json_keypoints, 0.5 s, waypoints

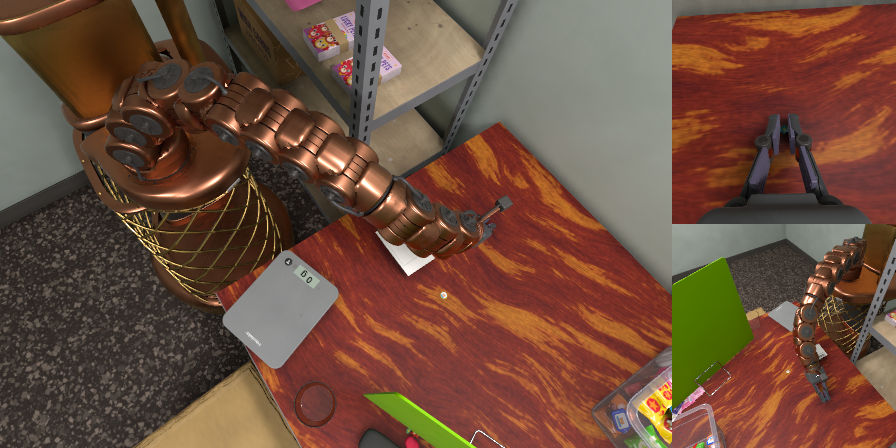R 613 569 19, 1 72 -69, 100 -1 0, 10. Camera 724 61 914, -32 21 -92, 55 83 0
{"arm": {"points": [612.2, 482.3, 102.2, 598.2, 569.3, 19.3, 628.5, 568.9, 19.3]}}

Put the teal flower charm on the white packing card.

{"arm": {"points": [593.3, 476.8, 148.3, 597.6, 565.9, 66.8, 624.6, 560.3, 66.9]}}
